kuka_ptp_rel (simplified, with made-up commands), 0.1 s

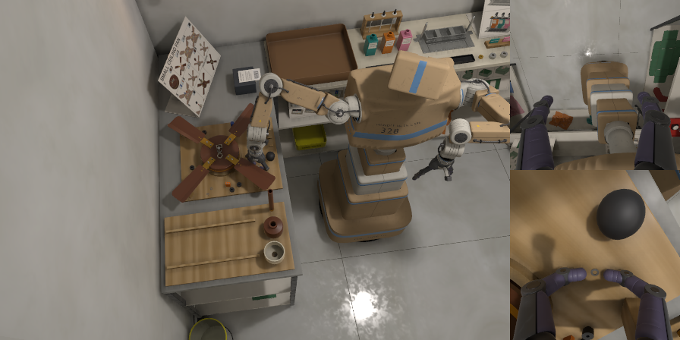R joints 47 124 -90 109 -46 10 34, 57 -631 10, 0 0 -100, 71 71 0, 22, tips 0 -20 130, 0 19 130. L joints 115 9 -88 119 -84 23 -68, 282 92 152, 0 0 -100, 0 -100 0, 126, tips 0 75 146, 0 -74 147. Torso joints 455. Base. Camera 972 -636 1754, -46 -1 -89, 11 99 -7

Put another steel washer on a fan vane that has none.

R: GRIP(11.7)
